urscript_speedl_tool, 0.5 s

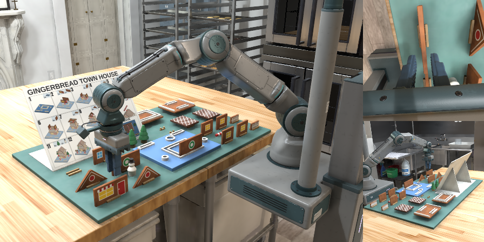R -199 535 952, 0 100 0, -72 0 70, 22. Base. Camera 1547, 0 37 93, 100 0 0

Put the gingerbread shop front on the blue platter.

speedl(in_tool([-0.001, 0.001, 0.012, 0.00, 0.00, 0.00]), a=5)
rq_move(204)
set_base([0.000, 0.000, 0.000])
